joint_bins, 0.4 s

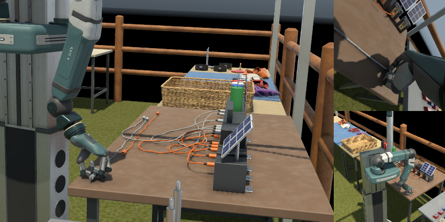R joints -87 81 119 -58 -15, 73 367 2, 15 2 -99, -15 99 0, 0, tips 18 37 104, 18 58 107, 7 43 69. Torso joints 878. Base. Camera 1231 1054 498, -91 -37 -21, -38 92 4

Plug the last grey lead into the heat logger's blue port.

118 87 140 177 93 0 127 119 134 126 136 135 128 128 124 128 128 128 128
